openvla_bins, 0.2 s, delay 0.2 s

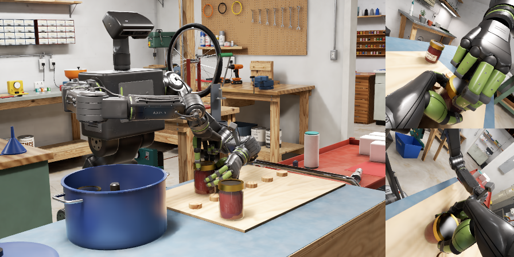R 36 112 1626, 3 99 16, 43 -16 89, 64, tips 16 7 125, 24 86 126, 6 87 125, -9 40 63, -20 39 57. L 45 163 1633, -87 48 -10, -21 -17 96, 64, tips 16 -5 125, 24 -84 126, 7 -84 125, -10 -43 55, -22 -42 51. Base. Camera 1383, -3 -98 -17

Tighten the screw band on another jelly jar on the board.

128 128 127 129 165 135 130 128 128 128 128 128 128 128 128 128 128 128 126 128 128 128 128 128 128 128 118 127 132 128 128 128 128 128 128 128 128 128 128 128 128 128 128 128 128 128 128
